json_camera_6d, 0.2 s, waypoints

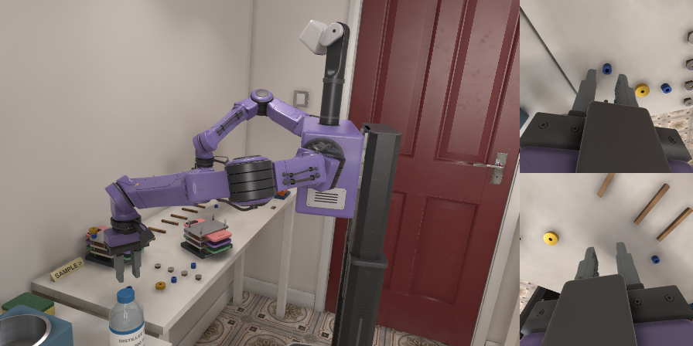R -212 91 1419, -7 96 27, -40 -27 88, 29. L -330 252 939, -6 96 27, 78 -12 61, 29. Base. Camera 566, 6 -96 -27
{"right": {"position": [-0.212, 0.091, 1.419], "rotation": [-0.915, 0.049, -0.401, -0.398, -0.271, 0.876], "gripper": 0.029}, "left": {"position": [-0.330, 0.252, 0.939], "rotation": [-0.622, -0.245, 0.744, 0.781, -0.120, 0.613], "gripper": 0.029}, "base": [0.000, 0.000, 0.000]}

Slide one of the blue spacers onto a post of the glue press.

{"right": {"position": [-0.196, 0.079, 1.474], "rotation": [-0.912, 0.051, -0.407, -0.405, -0.264, 0.875], "gripper": 0.029}, "left": {"position": [-0.329, 0.251, 0.939], "rotation": [-0.622, -0.245, 0.744, 0.781, -0.119, 0.614], "gripper": 0.029}, "base": [0.000, 0.000, 0.000]}
